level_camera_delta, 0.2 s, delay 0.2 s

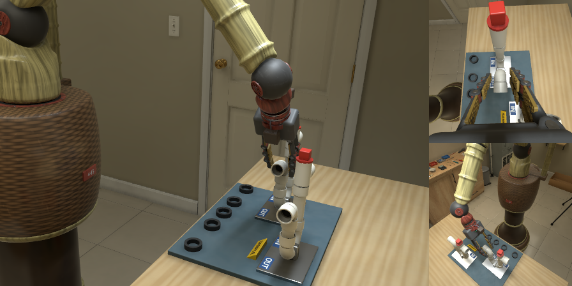R 184 411 977, 22 85 47, 91 0 -42, 46. Camera 585, 1 35 94, 100 -4 0

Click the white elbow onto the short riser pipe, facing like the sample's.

R452449469500500500500
